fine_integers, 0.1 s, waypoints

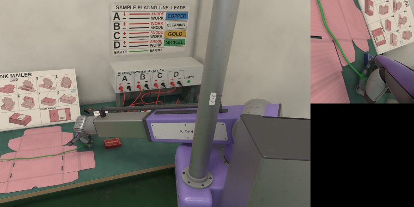R 457 620 0, 22 -31 -92, 77 64 -3, 0, tips 17 37 104, 19 58 104, 7 32 79, -8 30 72, -16 30 62. Base. Camera -612 311 819, 88 -1 -47, 2 -100 5
45718,61995,-29,11826,25280,-2756,0,1695,3662,10407,1890,5806,10358,680,3246,7897,-823,2987,7175,-1634,3029,6214,0,0,0

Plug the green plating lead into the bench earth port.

45469,62265,2009,11963,25316,-2787,0,1830,4313,10001,1977,5125,10026,682,3138,7375,-820,2854,6661,-1633,2989,5929,26,27,1
